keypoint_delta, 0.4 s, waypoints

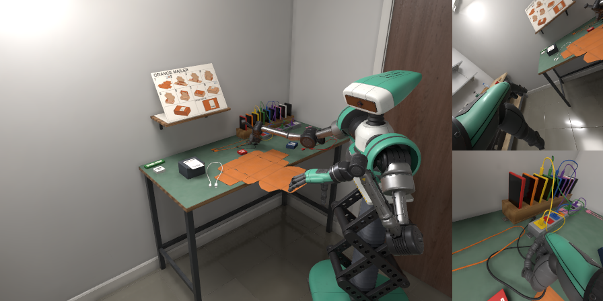R 125 883 2006, -38 91 16, 40 0 92, 0, tips 18 40 105, 19 54 107, 7 44 64, -10 42 57, -22 41 52. L 268 635 980, -23 96 14, 82 27 -51, 96, tips 15 12 123, 21 -106 124, 4 -106 125, -13 -107 122, -28 -104 102. Base. Camera 1763, -2 42 91, 100 4 0

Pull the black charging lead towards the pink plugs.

R511424499502501500502501500t501504498i501497498m500500501r499499500l501499501 L500500500 B500500500
